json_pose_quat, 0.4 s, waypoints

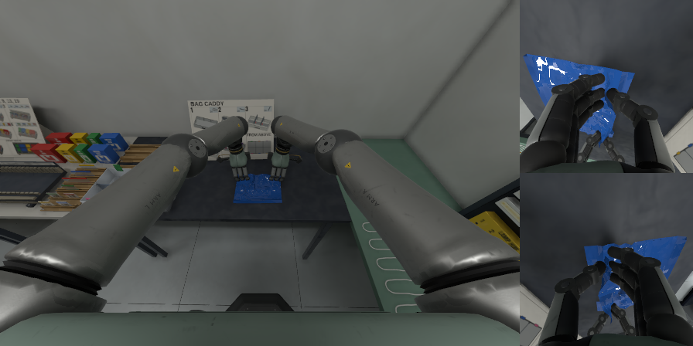R 670 -75 787, -14 14 -98, -99 0 14, 0, tips 0 -10 144, 23 11 147, 0 8 146, -23 10 146. L 672 80 786, -15 -14 -98, 99 -1 -15, 0, tips 0 10 145, 23 -11 147, 0 -8 146, -23 -10 147. Base. Head 0 49. Camera 135 0 1430, 66 0 -76, 0 -100 0
{"right": {"position": [0.670, -0.075, 0.787], "rotation": [0.003, 0.699, -0.708, -0.099], "gripper": 0.000, "thumb": [0.000, -0.010, 0.144], "index": [0.023, 0.011, 0.147], "middle": [0.000, 0.008, 0.146], "ring": [-0.023, 0.010, 0.146]}, "left": {"position": [0.672, 0.080, 0.786], "rotation": [0.005, -0.703, -0.704, 0.103], "gripper": 0.000, "thumb": [0.000, 0.010, 0.145], "index": [0.023, -0.011, 0.147], "middle": [0.000, -0.008, 0.146], "ring": [-0.023, -0.010, 0.147]}, "base": [0.000, 0.000, 0.000], "head": [0.000, 0.852]}

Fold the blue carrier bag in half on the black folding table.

{"right": {"position": [0.679, -0.075, 0.788], "rotation": [-0.010, 0.701, -0.708, -0.086], "gripper": 0.033, "thumb": [0.000, -0.028, 0.145], "index": [0.023, 0.025, 0.147], "middle": [0.000, 0.026, 0.147], "ring": [-0.023, 0.026, 0.146]}, "left": {"position": [0.681, 0.081, 0.787], "rotation": [-0.008, -0.705, -0.704, 0.089], "gripper": 0.033, "thumb": [0.000, 0.028, 0.145], "index": [0.023, -0.026, 0.147], "middle": [0.000, -0.026, 0.147], "ring": [-0.023, -0.025, 0.147]}}
